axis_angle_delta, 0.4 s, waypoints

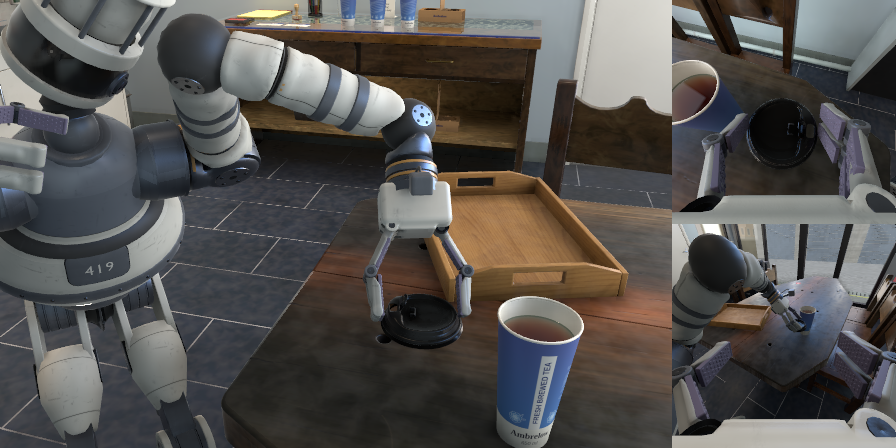R 334 -35 357, 26 92 -30, 96 -28 -2, 120. L 495 300 152, 61 -31 -73, -46 -89 -1, 87. Camera 981 -70 551, -79 43 -43, 48 88 -1

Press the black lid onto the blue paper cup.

right position: 0.0 0.0 0.0
left position: 3.2 4.8 6.4; rotation: -0.04 -0.05 1.00 4.6; gripper: 8.4
